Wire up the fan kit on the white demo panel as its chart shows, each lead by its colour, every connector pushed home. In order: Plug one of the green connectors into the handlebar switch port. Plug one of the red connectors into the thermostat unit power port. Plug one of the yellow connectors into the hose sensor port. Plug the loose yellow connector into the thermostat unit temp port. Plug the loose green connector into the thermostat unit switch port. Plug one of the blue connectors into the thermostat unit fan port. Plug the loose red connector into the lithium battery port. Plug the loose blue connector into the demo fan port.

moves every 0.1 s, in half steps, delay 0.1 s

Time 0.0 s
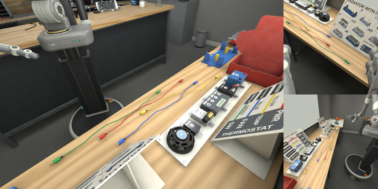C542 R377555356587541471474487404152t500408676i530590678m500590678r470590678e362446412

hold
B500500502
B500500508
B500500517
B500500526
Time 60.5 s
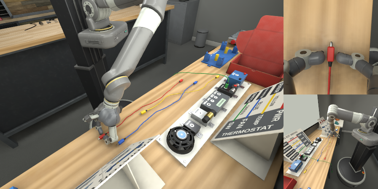C542 R448636329465590475433494574016t500479657i530623658m500518660r470624657e516509407

Rt500503500m500495500
Rt500503501m500495500
Rt500500501m500498500
Rt500501499i500500499m500495497r500498502
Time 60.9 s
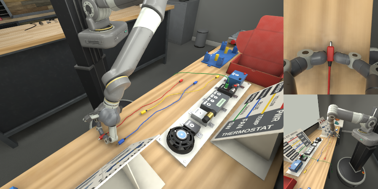C542 R448636329465590475433494574010t500482658i530623659m500515661r470624657e516509407

Rt500504497i500497503m500490493r500494505
Rt500507496i500493506m500486491r500493506
Ri500492506m500488493r500492506
Rt500507497i500492506m500487494r500492506
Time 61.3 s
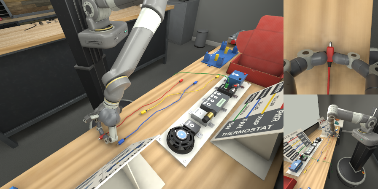C542 R448636329465590475433494574007t500482656i530616664m500513659r470618662e516509407

Ri500493505r500492506
Ri500493505r500492505
Ri500493504r500492505
R499500502i500496503r500492505
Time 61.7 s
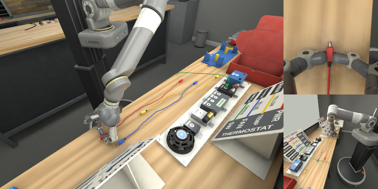C542 R448636329465590475433494574007t500482656i530608670m500513659r470608669e516509407

R500486500i500498501r500492505
R504466500501502498500t500506498i500497502m500490495r500492505
R514442499502504492500t500504499i500500499m500494497r500491504
R524426496503508488500t500503499m500495498
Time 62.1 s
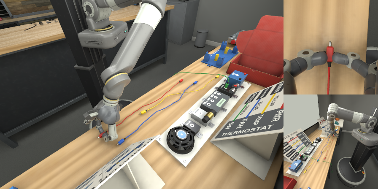C542 R450629329467591476434495575008t500482657i530601675m500513660r470599675e516503409

R538418495504512482500t500504499m500494497
R553414495506514475500t500505498m500492496r500499501
R561416495506514471500t500506497m500490495
R568422497507516469500t500507497m500489494
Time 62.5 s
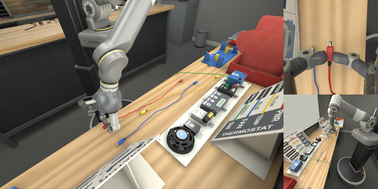C542 R461610328482597482441504581008t500482657i530601674m500513660r470595676e511488413

R575428499508518467500t500507496m500488493
R580436504508518467500t500508496m500487493
R583442506506518466500t500509496m500486493
R586450508507518465500
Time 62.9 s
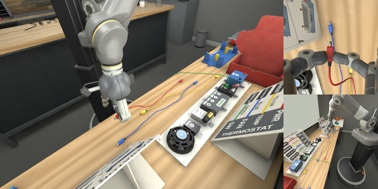C542 R479596329504599487456513589007t500482657i530601674m500513660r470595677e506477417

R590458513507516465500
R593462517506516466500
R598468520506518466500
R599476523506518466500
